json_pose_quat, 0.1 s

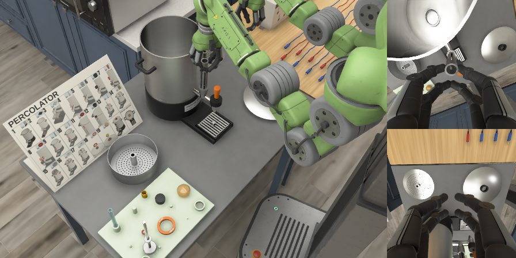R 494 -370 270, 0 0 -100, -97 26 0, 12, tips 19 -14 146, 18 14 147, -18 14 147, -18 -14 146. L 520 -54 320, 0 0 -100, -72 -70 0, 19, tips 18 17 146, 18 -18 147, -18 -6 146, -18 4 146. Base. Camera 137 813 1256, 26 -53 -81, -89 -45 1
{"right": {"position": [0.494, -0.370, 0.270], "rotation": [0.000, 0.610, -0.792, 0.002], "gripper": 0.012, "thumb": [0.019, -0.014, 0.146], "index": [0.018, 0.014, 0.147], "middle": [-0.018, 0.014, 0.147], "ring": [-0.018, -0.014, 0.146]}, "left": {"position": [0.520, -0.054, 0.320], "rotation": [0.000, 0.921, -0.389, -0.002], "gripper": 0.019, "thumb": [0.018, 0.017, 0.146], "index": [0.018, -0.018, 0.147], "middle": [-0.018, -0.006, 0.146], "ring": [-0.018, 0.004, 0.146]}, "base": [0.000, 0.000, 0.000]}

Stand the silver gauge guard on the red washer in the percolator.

{"right": {"rotation": [0.001, 0.610, -0.792, 0.002]}, "left": {"position": [0.522, -0.053, 0.320], "rotation": [0.001, 0.886, -0.463, -0.001], "gripper": 0.004, "thumb": [0.019, 0.001, 0.139], "index": [0.018, 0.008, 0.135], "middle": [-0.018, 0.016, 0.133], "ring": [-0.018, -0.019, 0.133]}}
